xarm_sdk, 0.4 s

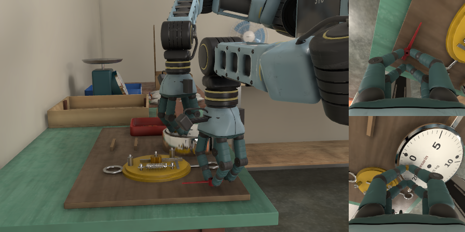R 399 -97 74, 0 0 -100, -90 -44 0, 3, tips 19 -9 131, 19 10 131, -19 6 130, -19 -6 130. L 342 130 36, 0 0 -100, 42 -91 0, 8, tips 19 12 130, 19 -12 130, -19 -7 131, -19 4 131. Base. Camera 472 781 290, -7 -98 -21, -100 7 -2
right.set_servo_cartesian([399.4, -97.4, 74.2, -180.0, 0.0, -63.8])
right.set_gripper_position(23)
right.move_thumb(18.5, -8.7, 131.0)
right.move_index(18.6, 10.5, 131.3)
right.move_middle(-18.6, 5.8, 130.2)
right.move_ring(-18.6, -5.5, 130.2)
left.set_servo_cartesian([342.0, 130.1, 36.2, 179.8, -0.1, 25.0])
left.set_gripper_position(60)
left.move_thumb(18.9, 12.1, 130.5)
left.move_index(18.6, -12.0, 130.2)
left.move_middle(-18.6, -6.9, 130.6)
left.move_ring(-18.6, 4.2, 130.8)
base.move(0.0, 0.0, 0.0)

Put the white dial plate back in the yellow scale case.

right.set_servo_cartesian([399.9, -96.4, 77.4, -183.3, 0.1, -63.8])
right.set_gripper_position(0)
right.move_thumb(18.5, 0.3, 126.5)
right.move_index(18.6, -3.8, 124.3)
right.move_middle(-18.6, -5.0, 124.5)
right.move_ring(-18.6, 5.3, 124.5)
left.set_servo_cartesian([341.9, 129.9, 36.3, 179.7, -0.1, 25.0])
left.set_gripper_position(0)
left.move_thumb(18.9, 4.0, 127.5)
left.move_index(19.6, 0.0, 125.1)
left.move_middle(-18.6, 5.4, 124.4)
left.move_ring(-18.6, -8.6, 123.9)
base.move(-0.2, -0.1, 0.0)
